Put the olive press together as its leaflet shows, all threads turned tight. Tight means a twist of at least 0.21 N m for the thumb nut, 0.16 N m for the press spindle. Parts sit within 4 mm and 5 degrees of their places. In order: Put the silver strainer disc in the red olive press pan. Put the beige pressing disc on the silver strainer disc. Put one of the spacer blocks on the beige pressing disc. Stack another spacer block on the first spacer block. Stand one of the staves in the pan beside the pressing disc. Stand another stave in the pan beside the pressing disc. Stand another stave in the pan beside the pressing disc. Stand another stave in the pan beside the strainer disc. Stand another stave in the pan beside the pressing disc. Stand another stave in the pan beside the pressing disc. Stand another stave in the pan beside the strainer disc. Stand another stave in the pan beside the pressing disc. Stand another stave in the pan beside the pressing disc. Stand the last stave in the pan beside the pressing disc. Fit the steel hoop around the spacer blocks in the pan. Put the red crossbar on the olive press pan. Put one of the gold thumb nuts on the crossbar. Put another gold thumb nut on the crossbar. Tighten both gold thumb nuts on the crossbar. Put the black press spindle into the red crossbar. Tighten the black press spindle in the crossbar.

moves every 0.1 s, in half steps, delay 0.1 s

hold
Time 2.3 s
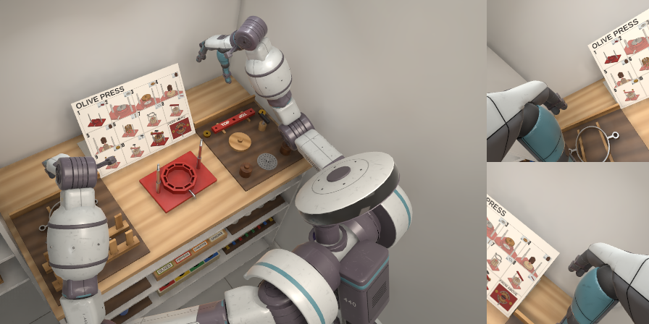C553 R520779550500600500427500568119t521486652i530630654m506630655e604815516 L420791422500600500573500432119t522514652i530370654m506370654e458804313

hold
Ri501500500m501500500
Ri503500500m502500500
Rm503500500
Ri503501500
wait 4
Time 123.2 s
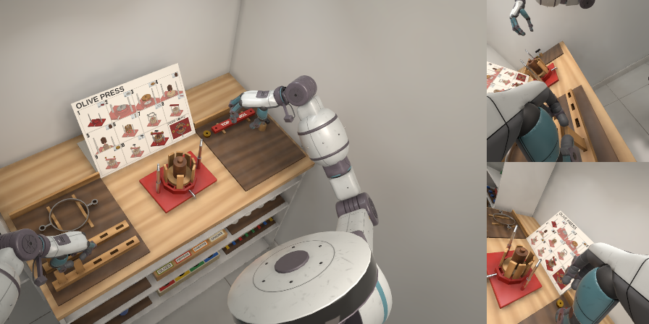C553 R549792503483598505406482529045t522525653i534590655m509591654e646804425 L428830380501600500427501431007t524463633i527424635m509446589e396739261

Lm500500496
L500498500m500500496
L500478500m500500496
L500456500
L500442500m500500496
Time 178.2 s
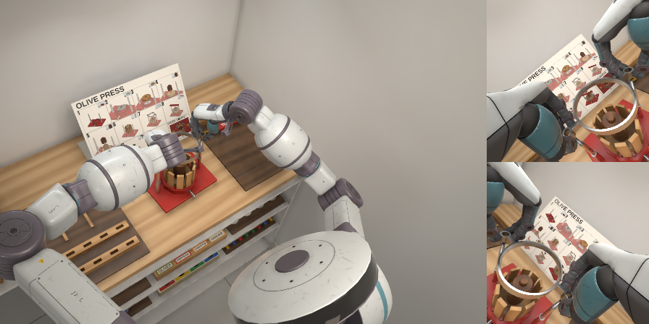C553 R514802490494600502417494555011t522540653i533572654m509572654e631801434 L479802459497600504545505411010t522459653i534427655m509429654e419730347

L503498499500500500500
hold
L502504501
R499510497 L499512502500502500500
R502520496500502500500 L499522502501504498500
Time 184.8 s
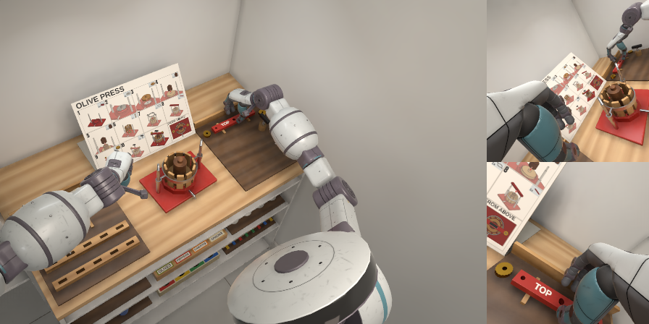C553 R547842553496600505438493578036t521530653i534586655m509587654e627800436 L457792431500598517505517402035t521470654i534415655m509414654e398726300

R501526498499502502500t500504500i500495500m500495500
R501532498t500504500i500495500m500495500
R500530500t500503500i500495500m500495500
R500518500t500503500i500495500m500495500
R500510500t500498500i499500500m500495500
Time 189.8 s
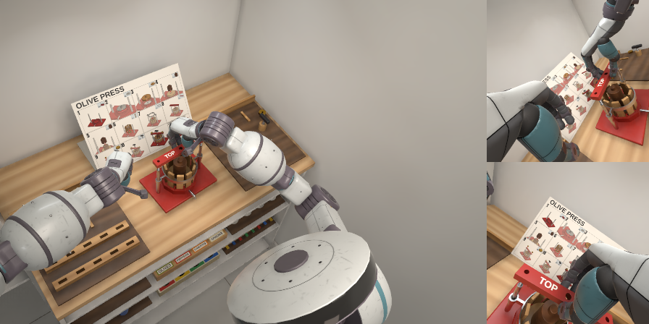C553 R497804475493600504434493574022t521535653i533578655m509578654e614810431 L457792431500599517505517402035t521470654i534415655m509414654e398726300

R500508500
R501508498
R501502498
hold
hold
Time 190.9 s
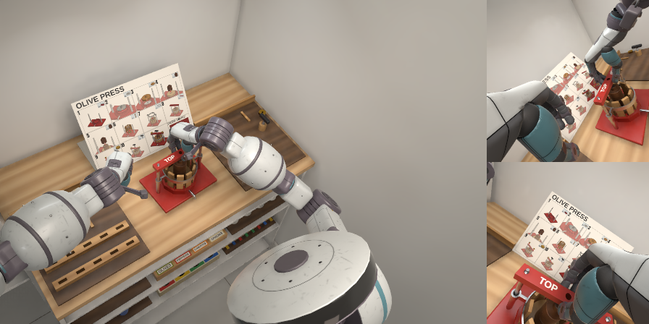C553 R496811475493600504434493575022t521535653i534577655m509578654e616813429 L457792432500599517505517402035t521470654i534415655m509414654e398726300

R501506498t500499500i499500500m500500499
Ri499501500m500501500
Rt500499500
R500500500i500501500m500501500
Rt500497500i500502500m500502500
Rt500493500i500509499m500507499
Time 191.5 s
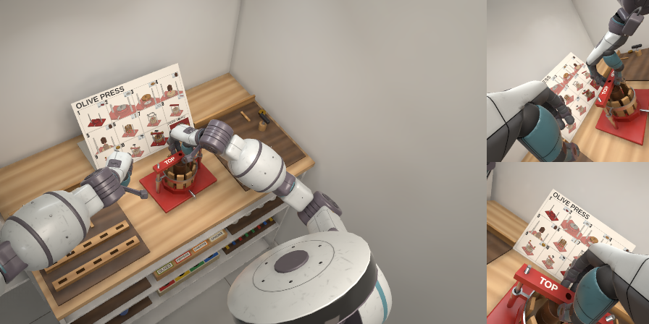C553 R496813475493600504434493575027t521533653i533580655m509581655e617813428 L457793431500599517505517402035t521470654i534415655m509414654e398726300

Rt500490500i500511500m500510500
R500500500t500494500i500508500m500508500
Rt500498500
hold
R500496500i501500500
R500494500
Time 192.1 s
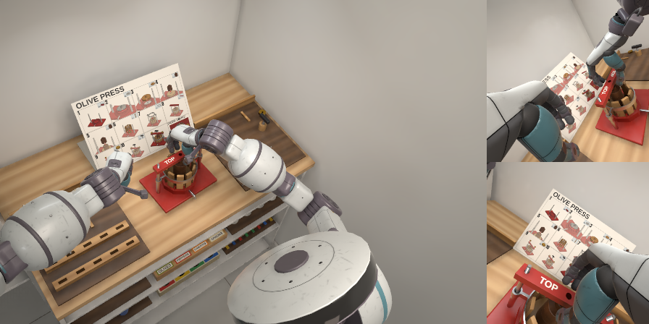C553 R496813475493600504434493575044t521525653i533590655m509590655e617813428 L457792431500599517505517402035t521470654i534415655m509414654e398726300

R500476500
R502454501t500501500i500498500m500499500
R508440511
R521446526t501508499i499495499m500496499
R539462548498504499500t500502500i500498500m500498500
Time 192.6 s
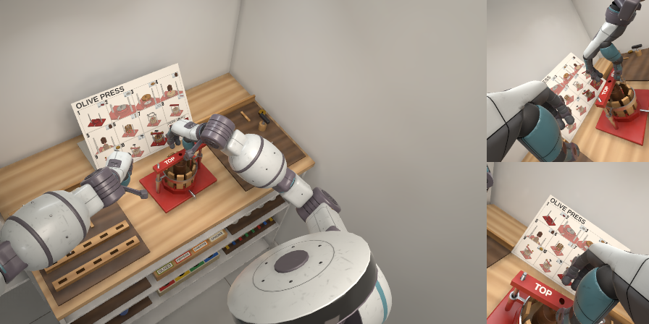C553 R497804476493600504434492574042t521526653i534588655m509589654e615809432 L457792431500598517505517402035t521470654i534415655m509414654e398726300

R559480568498506499500t501504500i500497500m500498500e541470515
R571500580501508498500t500498500i500502500m500501500
R575514584501508498500t500499500i500501500m500500501
R573524583501508498500m500500501
R571526583502508496500m500499500
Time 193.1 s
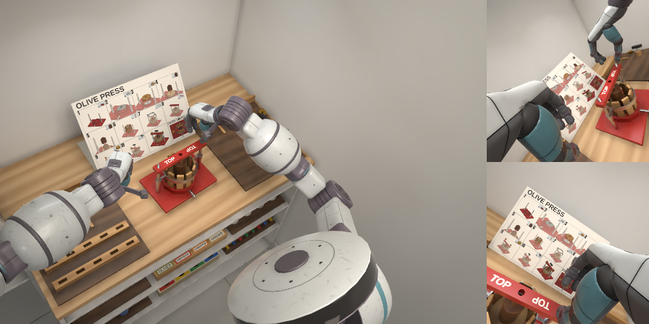C553 R514802495495600504438494578038t521529653i534587655m509588655e628803433 L457792431500598517505517402035t521470654i534415655m509414654e398726300

R570526582502508496500
R570528582501508498500
R571528583501508498500
R573526583504510497500
R571526584504510497500
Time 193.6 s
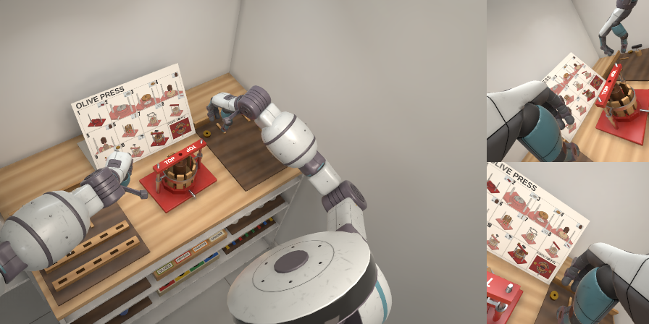C553 R533809516497600504443495582038t521529653i534587655m509587654e637800433 L457792431500598517505517402035t521470654i534415655m509414654e398726300

R569526584502508496500
R569526584502508496500
R569526584502508496500
R569528584503508499500
R569528584503508499500
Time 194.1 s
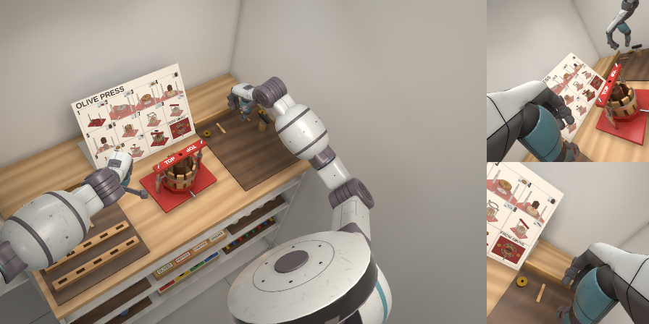C553 R551816538500600505450496586038t521529653i534587655m509587654e640796434 L457792431500598517505517402035t521470654i534415655m509414654e398726300

R569532584502510496500
R567536583502510496500
R564544579502508496500
R561550576504508497500
R554562568504508497500
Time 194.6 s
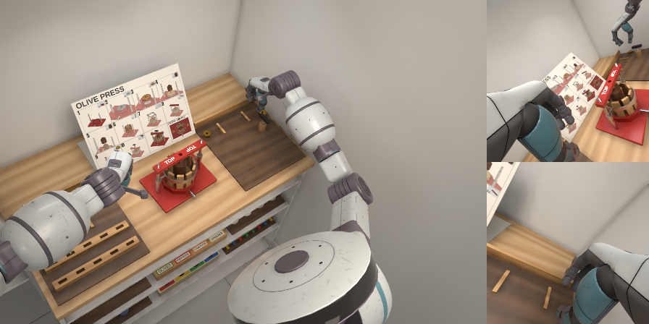C553 R569826559503600505456497590038t521529653i534587655m509587654e636793437 L457792431500598517505517402035t521470654i534415655m509414654e398726300

R544576556504506497500
R530578539
R517568521
R505542509
R499520502
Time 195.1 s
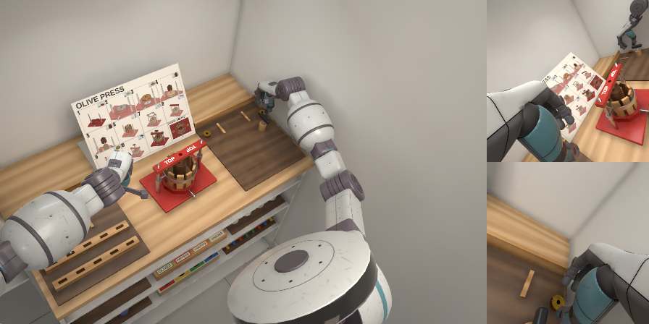C553 R578843570504600506459496591038t521529653i534587655m509587654e630795438 L457792432500598517505517402035t521470654i534415655m509414654e398726300

R500502500
hold
Ri500499500
R500510500t500503500i500495500m500496500
R500520500498502499500t500504500i500494500m500495500
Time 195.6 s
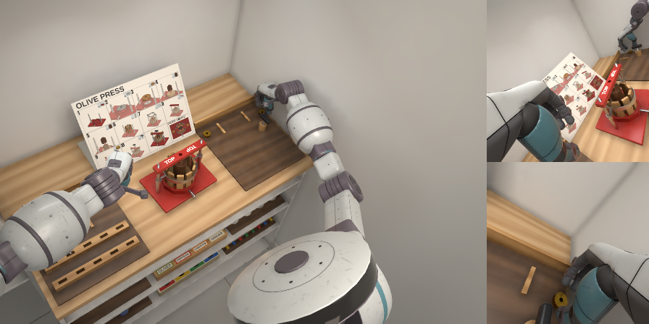C553 R578845570504600506459496591038t521529653i534587655m509587654e630795438 L457792431500598517505517402035t521470654i534415655m509414654e398726300

R498528499i500494500
R497526501t500503501i500494500m500495500
R498520499t500503501i500494500m500495500
R500510500t500503500i500494500m500495500
R500504500t500505500i500494500m500495500
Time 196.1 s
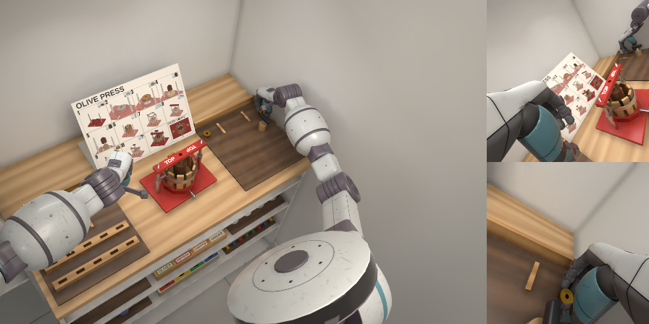C553 R578850570504600506460497592024t522533654i534577655m509579654e629796438 L457792431500598517505517402035t521470654i534415655m509414654e398726300

Rt500501500i500499500m500495500
Rt500505499i500497499m500499499
Rt501510497i499495498m500497498
Rt501516496i499492497m500495497
Rt502517495m500494497
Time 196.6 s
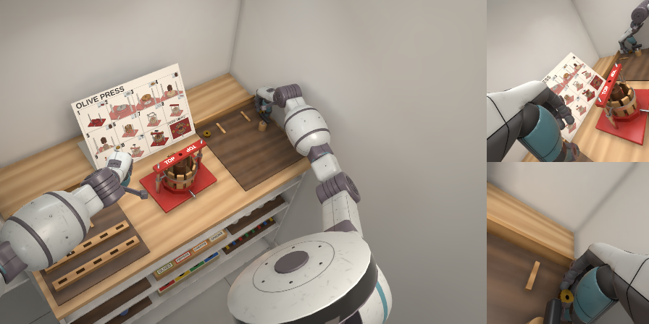C553 R578850570505600505460497592021t521535653i534575655m509577654e628796438 L457792431500598517505517402035t521470654i534415655m509414654e398726300

Ri499492498m500493498
Rt502516496
Rm499493498
Ri498492497
R500502500
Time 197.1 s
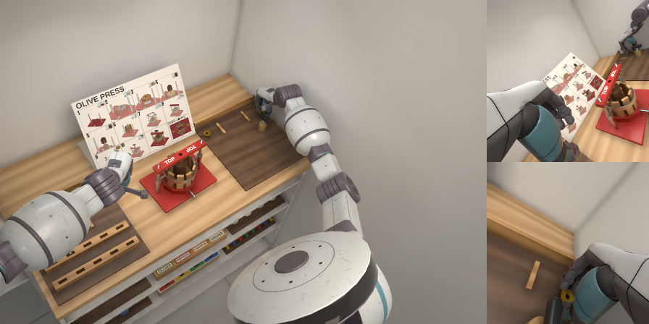C553 R578850570504600506460497592019t521536653i534574655m509576654e628796438 L457792431500598517505517402035t521470654i534415655m509414654e398726300

R499484497500498500500
R494456495500496500500
R485426486502492501500
R475406473502488501500
R465408457500484500500
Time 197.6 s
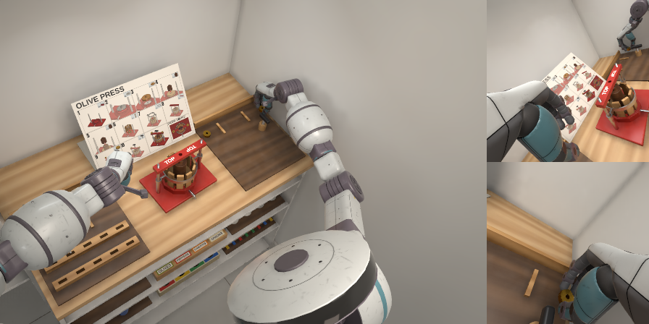C553 R575838567504600507455496589019t521536653i534574655m508576654e633794438 L457792432500598517505517402035t521470654i534415655m509414654e398726300

R453418445498482499500e529484499
R442434435498482499500
R435444427498482499500
R430452423497482501500
R429456420499482502500
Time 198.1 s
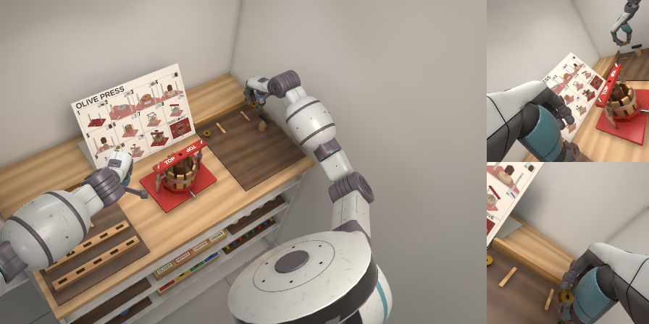C553 R560820550504600508442496581019t521536653i534574655m508576654e639793436 L457792431500599517505517402035t521470654i534415655m509414654e398726300

R428464419497482501500
R427468417497482501500
R426468418497482501500
R426472418497482501500
R424474417497482501500
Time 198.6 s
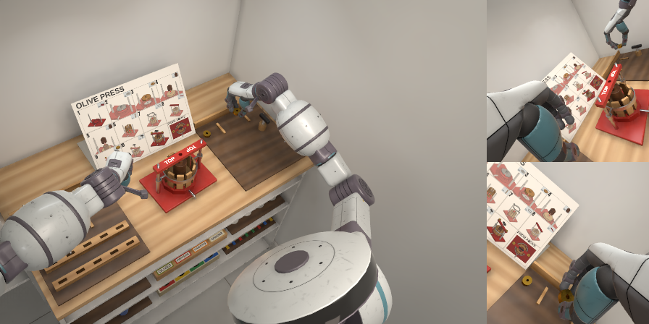C553 R542811529502600508430496571019t521536653i534574655m508576654e638795435 L457792431500599517505517402035t521470654i534415655m509414654e398726300

R425474416499482502500
R425472416500482500500
R425474416498482499500
R427474417497484501500
R427474417497484501500
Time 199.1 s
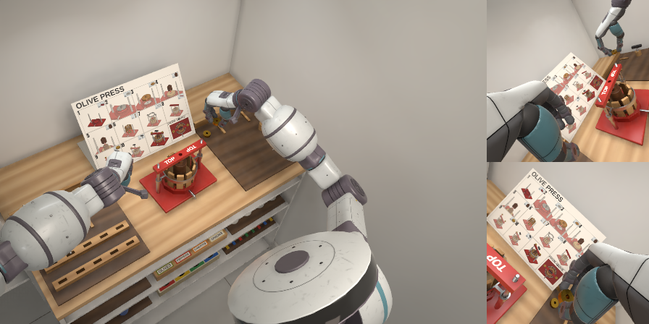C553 R522804508501600508420496559019t521536653i534574655m508576654e632797436 L457792431500599517505517402035t521470654i534415655m509414654e398726300

R427474417499482502500
R429472417500482500500
R428476415498484499500
R427474417498488499500
R427476417497492501500
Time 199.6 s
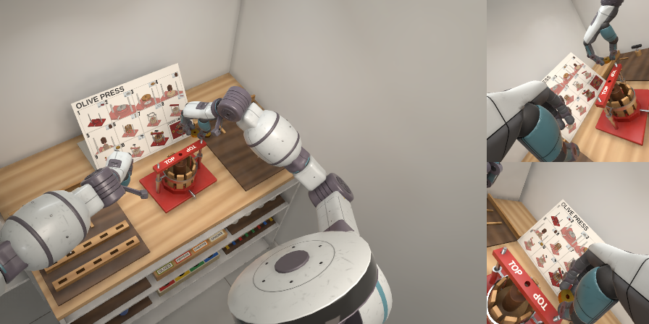C553 R503798486500600508412496548019t521536653i534574655m508576654e620799438 L457792431500599517505517402035t521470654i534415655m509414654e398726300

R429478416499494502500
R428484415
R428490415
R433504426
R445522439
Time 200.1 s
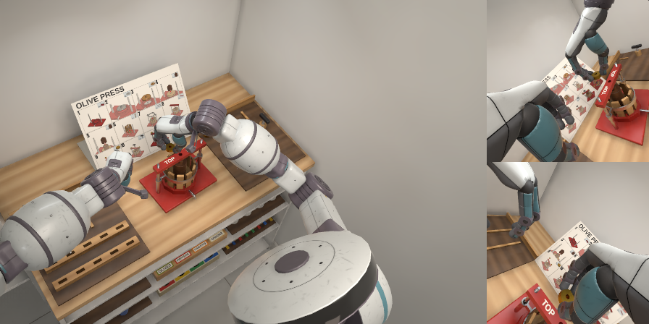C553 R485794465499600508411496545019t521536653i534574655m508576654e604802438 L457792431500599517505517402035t521470654i534415655m509414654e398726300

R463538460
R483544481
R496534494
R501516498t503515496m500493496
R500502500
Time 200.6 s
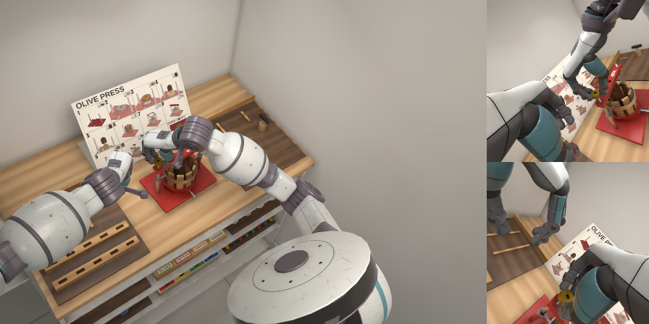C553 R480803459499600508411496545019t521536653i534574655m509576654e601807435 L457792431500598517505517402035t521470654i534415655m509414654e398726300

hold
hold
hold
R501506503493500501500
R502512505488500501500
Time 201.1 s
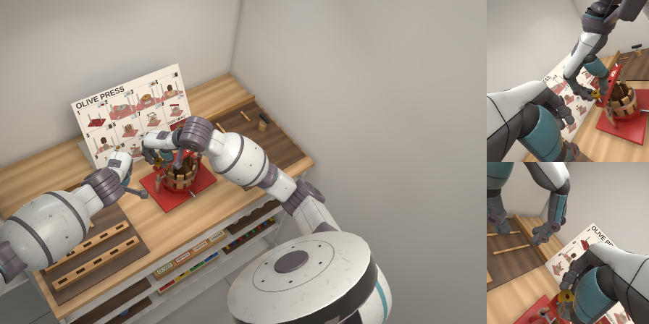C553 R479803459499600506411496545019t522536653i534574655m509576653e601807435 L457792431500598517505517402035t521470654i534415655m509414654e398726300

R500516504
R499512502
R500508500
hold
hold
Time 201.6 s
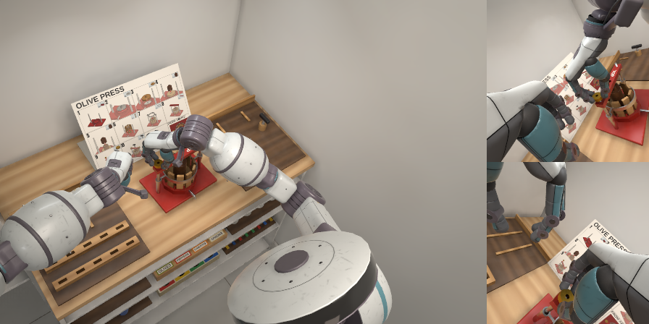C553 R479806460499600503411497545019t522536653i534574655m509576653e602808434 L457792431500598517505517402035t521470654i534415655m509414654e398726300

hold
R500506500i498491497m500494498
R500512500t501512498i498493498m500496499
R500512500t500504499i499498499m500498499
R500506500t500499500i500501500m500500499
Rm500501500
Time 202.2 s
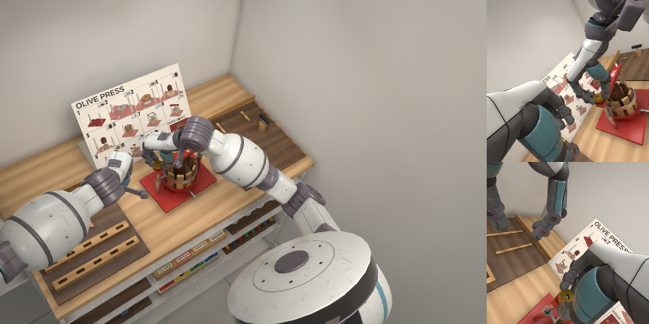C553 R479807460498600503411497545020t522535653i534575655m509576654e602809433 L457792431500598517505517402035t521470654i534415655m509414654e398726300

Rt500499500i500501500
Ri500501500m500501500
Rt500497500i500503500m500503500
Rt500493500i500509500m500508500
Rt500492500i500512500m500510501
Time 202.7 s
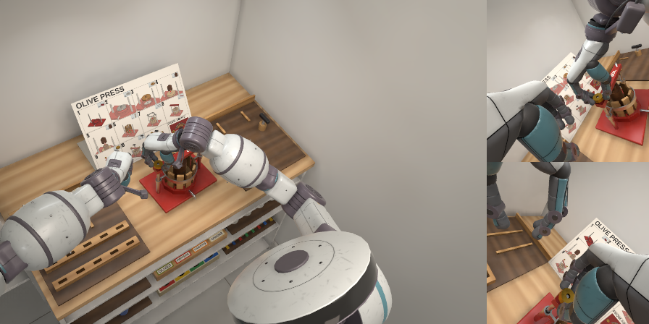C553 R479808460499600503411497545025t522532653i534578655m509579653e602809433 L457792431500599517505517402035t521470654i534415655m509414654e398726300

Rt500496500i500508500m500507501
Rt499500500
R500498500t500502500
R500494500
R502480501
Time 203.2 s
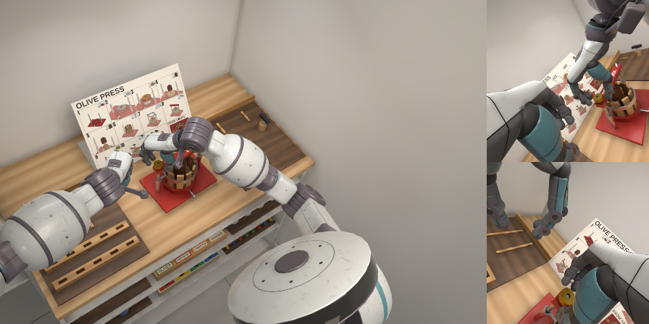C553 R479808460499600503411497545039t521528653i534588655m509587654e602809433 L457792431500598517505517402035t521470654i534415655m509414654e398726300

R501460503500502500500
R506452516500508500500
R511458536498514499500
R522478561498520499500
R528498580499524502500
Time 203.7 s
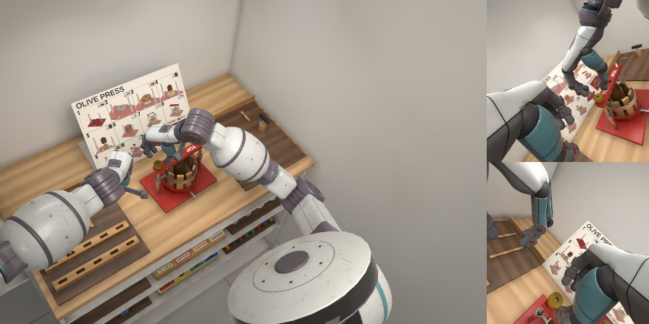C553 R481798465499600502414498551038t522528653i534588655m509587654e600804437 L457792431500598517505517402035t521470654i534415655m509414654e398726300

R534520591499528502500
R537534595499530502500
R538542593499530502500
R539546591499530502500
R539548590502530501500
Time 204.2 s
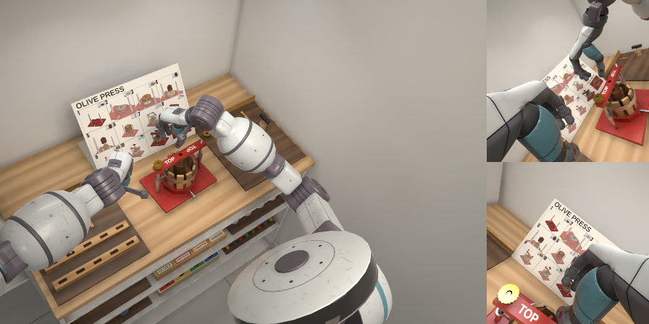C553 R490805488498600500430498571038t522528653i534588655m509587654e606805436 L457792431500598517505517402035t521470654i534415655m509414654e398726300

R541550586502530501500
R545552583502530501500
R549554583501530503500
R553554580501530503500
R556556578502530501500
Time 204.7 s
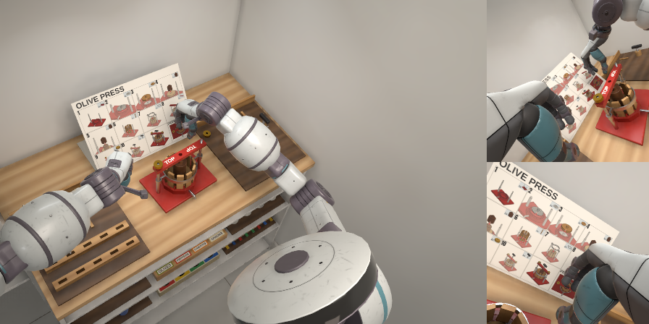C553 R502818510496600500452498587038t522528653i534588655m509587654e610807434 L457792431500598517505517402035t521470654i534415655m509414654e398726300

R556558573502530501500
R557560571504530502500e517508492
R553564565504530502500e513510491
R549568556502528501500e505512489
R534566540502522501500e500516487
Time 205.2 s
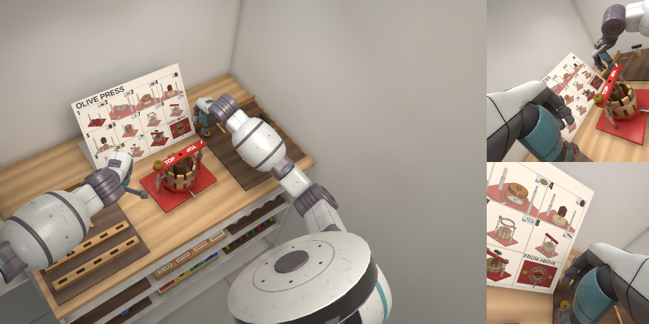C553 R516833528495600502476497597038t522528653i534588655m509587654e613809432 L457792431500598517505517402035t521470654i534415655m509414654e398726300

R518562522502516501500
R507546508
R502522501
hold
hold
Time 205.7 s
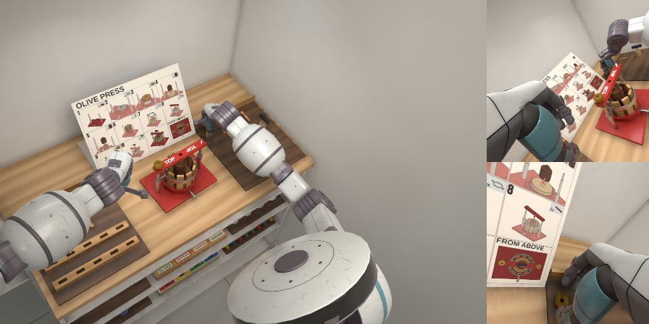C553 R520844533495600502486497599038t522528653i534588655m509587654e612812430 L457792431500598517505517402035t521470654i534415655m509414654e398726300

R500504500i500499500
R499512502t500504500i500496500m500496500
R497524501500502500500t500505500i500495500m500495500
R497530501i500494500m500495500
R500528500t500504500i500494500m500495500
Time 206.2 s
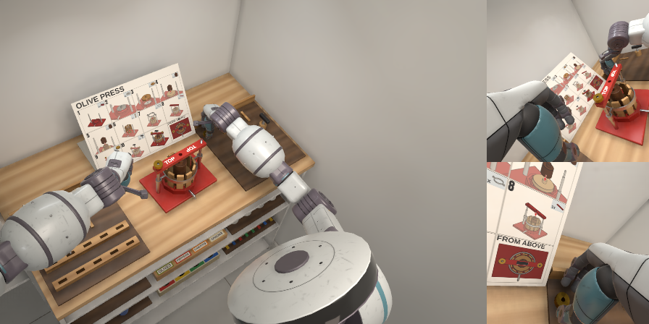C553 R520848533495600502486497599031t522532653i534584655m509584654e611813429 L457792431500599517505517402035t521470654i534415655m509414654e398726300

R500516500t500504500i500494500m500495500
R500508500i500494500m500495500
Rt500504500i500494500m500495500
Rt500499500i499499500m500495500
Rt500501500i499497500m500499500
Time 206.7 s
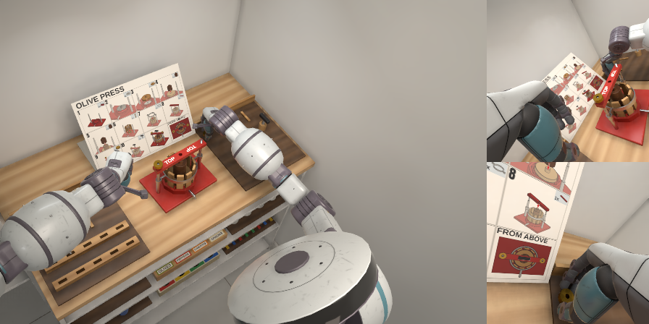C553 R520850533495600503487497599021t522535654i535577655m509577655e611813429 L457792431500598517505517402035t521470654i534415655m509414654e398726300

Rt500507498i499495498m500498498
Rt501513497i499492498m500496498
Rt501517495i499491497m500494497
hold
R500502500t501516496m500494498
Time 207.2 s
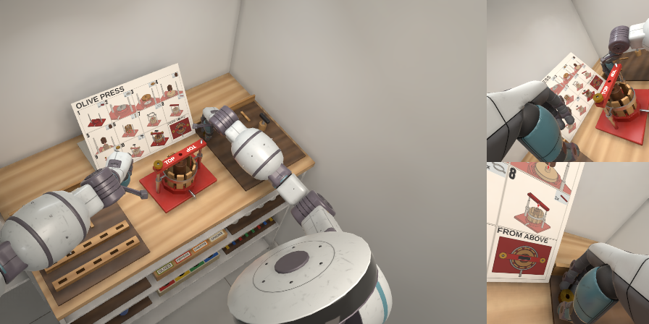C553 R520850533495600502487497599019t522536653i534576655m509576654e611814429 L457792431500598517505517402035t521470654i534415655m509414654e398726300

Ri498491497
hold
R500498500502498501500
R499476497502494501500
R500448496500488500500
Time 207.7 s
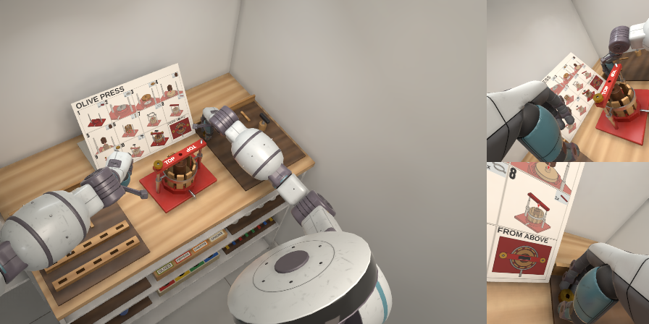C553 R520850533495600503486496599019t521536653i534576655m509576654e612813429 L457792431500599517505517402035t521470654i534415655m509414654e398726300

R501422489500478500500
R500416480500468500500
R500416471499464502500e542466520
R500416467499462502500
R499418464497462501500
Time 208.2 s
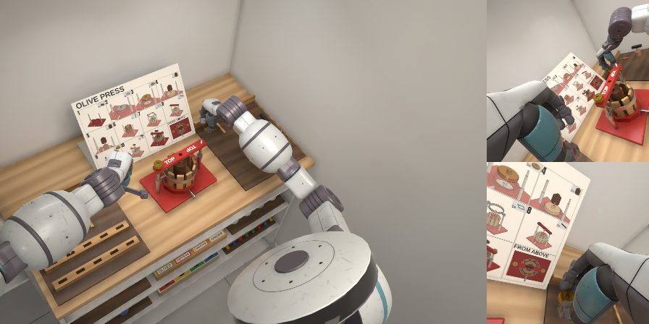C553 R520831528494600502462496593019t521536653i534576655m509576654e621806433 L457792431500598517505517402035t521470654i534415655m509414654e398726299

R499422460497462501500
R498422457497462501500
R497422454497462501500
R496422452499462502500
R495426449499462502500
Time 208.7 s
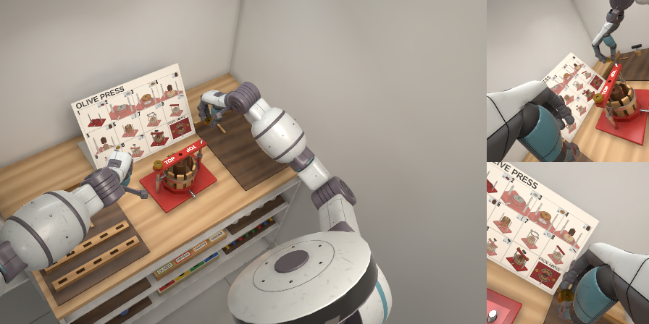C553 R519810517493600500434496575019t521536653i534576655m509576654e627798437 L457792431500598517505517402035t521470654i534415655m509414654e398726300

R495432445497462501500
R493436441497462501500
R490450433497462501500
R486468427497462501500
R485496429496464498500
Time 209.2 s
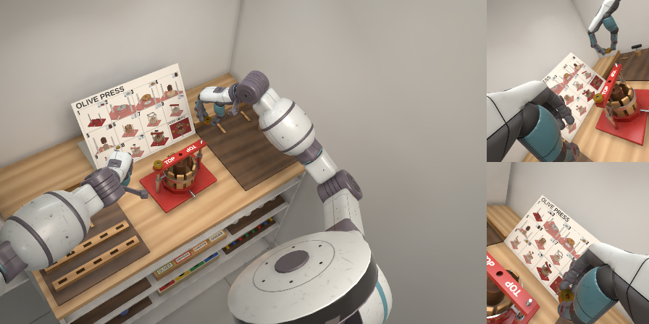C553 R517795501493600498413495549019t521536653i534575655m509576654e630794439 L457792431500598517505517402035t521470654i534415655m509414654e398726300

R484520439498468499500
R488540461497478501500
R493546481497486501500
R499530497
hold
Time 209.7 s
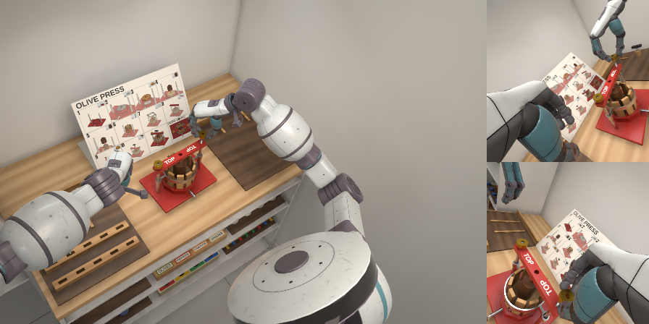C553 R514802490494600496404495529019t521536653i534576655m509576654e631798436 L457792431500598517505517402035t521470654i534415655m509414654e398726300

hold
hold
R498508499501500498500
R496514498504500497500
R498518499
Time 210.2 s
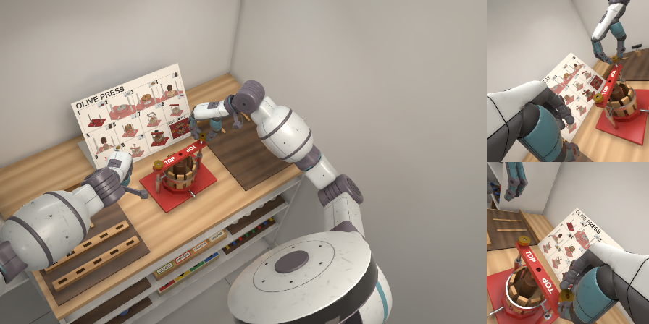C553 R514803490495600496404496529019t521536653i534576655m509576654e631798436 L457792431500598517505517402035t521470654i534415655m509414654e398726300

R500514500503500499500
R500510500
hold
hold
hold
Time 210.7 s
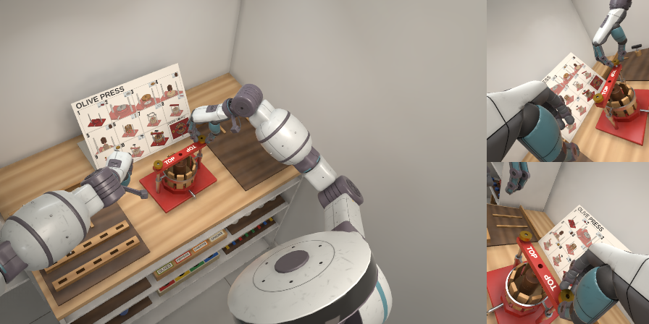C553 R514806490495600498404496529019t521536653i534576655m509576654e631799435 L457792431500598517505517402035t521470654i534415655m509414654e398726300

R500506500
R500512500499500502500t502512497i499494498m499495498
R500512500t501504499i500498499m500498499
R500506500t500499500i500501500m500501500
hold
Rt500499500i500501500m500501500
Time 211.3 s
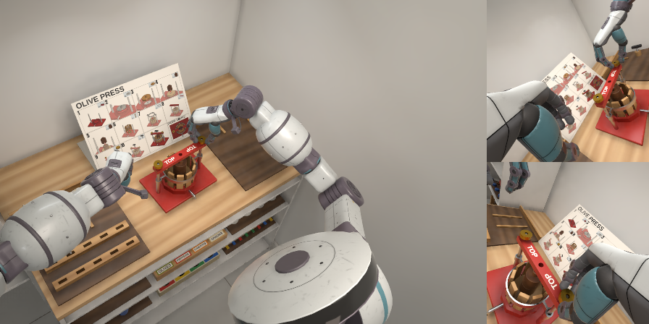C553 R514807490494600498404495529021t522535653i535577655m509577654e631799435 L457792431500598517505517402035t521470654i534415655m509414654e398726300

R500504500t500499500i500501500m500501500
Rt500497500i500503500m500503500
Rt500493500i499508500m500509500
Rt500492500i499510500m500511500
Rt500496500m500507500
